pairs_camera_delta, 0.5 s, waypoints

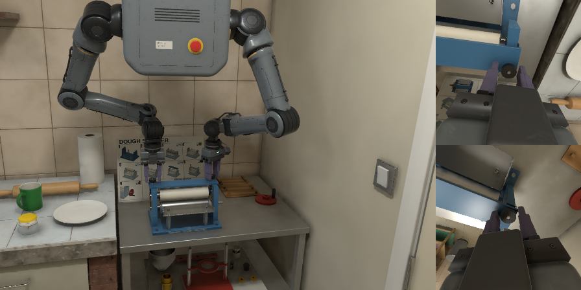R -24 127 1620, -4 96 29, 65 -20 74, 39. L -264 137 1555, -4 96 29, -98 2 -20, 39. Base. Camera 761, 4 -96 -29

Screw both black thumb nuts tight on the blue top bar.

R: position x=-1 y=+0 z=+0 rotation rx=+1.8 ry=-56.3 rz=-16.7 | L: position x=-1 y=+0 z=+0 rotation rx=+2.1 ry=-56.9 rz=-17.1
